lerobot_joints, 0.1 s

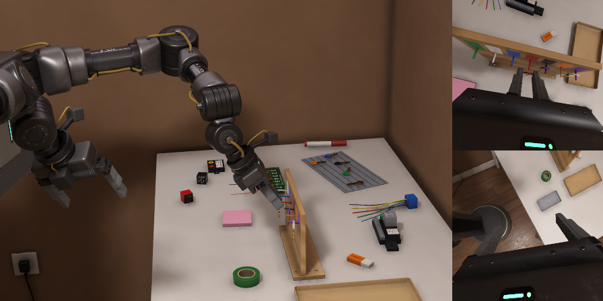R joints 118 35 -91 144 -59 2 -67, 382 -86 335, 20 47 -86, 97 1 24, 110. L joints 94 38 -110 96 -63 -32 -16, 652 322 143, 54 17 -83, 31 -95 0, 19. Torso joints 746. Base. Camera 950 -1243 930, -24 89 -38, 97 24 -5
{"right_j1.pos": 117.5, "right_j2.pos": 34.6, "right_j3.pos": -90.5, "right_j4.pos": 143.8, "right_j5.pos": -58.7, "right_j6.pos": 2.5, "right_j7.pos": -67.5, "right_grip.pos": 100, "left_j1.pos": 94.0, "left_j2.pos": 37.5, "left_j3.pos": -110.1, "left_j4.pos": 96.1, "left_j5.pos": -62.8, "left_j6.pos": -31.8, "left_j7.pos": -16.4, "left_grip.pos": 18, "t1.pos": 745.7, "forward.pos": 0.0, "left.pos": 0.0, "turn_left.pos": 0.0}

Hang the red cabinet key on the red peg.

{"right_j1.pos": 117.5, "right_j2.pos": 34.7, "right_j3.pos": -90.5, "right_j4.pos": 143.8, "right_j5.pos": -58.7, "right_j6.pos": 2.5, "right_j7.pos": -67.5, "right_grip.pos": 100, "left_j1.pos": 93.9, "left_j2.pos": 37.4, "left_j3.pos": -110.2, "left_j4.pos": 95.7, "left_j5.pos": -62.5, "left_j6.pos": -31.8, "left_j7.pos": -16.8, "left_grip.pos": 15, "t1.pos": 745.7, "forward.pos": -0.1, "left.pos": 0.0, "turn_left.pos": 0.0}
